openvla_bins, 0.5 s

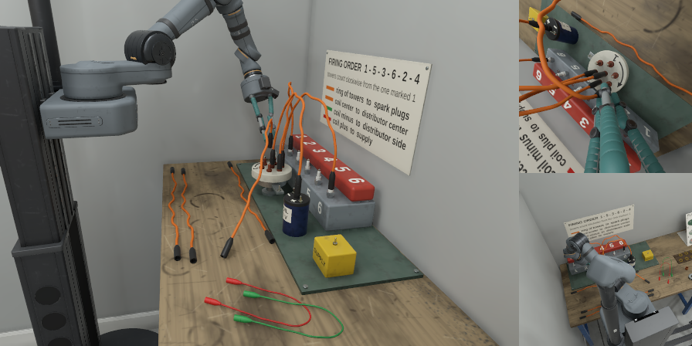R 29 -121 1189, 23 97 -12, -97 24 4, 20. Base. Camera 515, 3 -93 -37

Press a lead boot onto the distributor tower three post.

138 141 128 121 131 126 19 128 128 128
